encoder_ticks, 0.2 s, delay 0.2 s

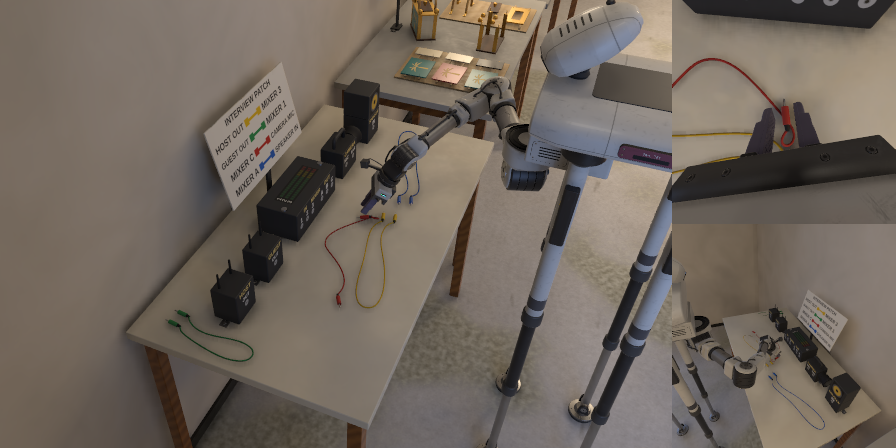R joints 70 96 -107 132 59 -52 51, 692 -3 50, 47 18 -87, 36 -93 0, 26. Torso joints 643. Base. Camera 138 1508 1361, 30 -70 -65, -92 -40 0
2849,3141,831,3544,2721,1454,2633,26,643,0,0,2048

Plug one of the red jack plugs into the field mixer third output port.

2855,3142,818,3538,2734,1484,2578,26,643,0,0,2048
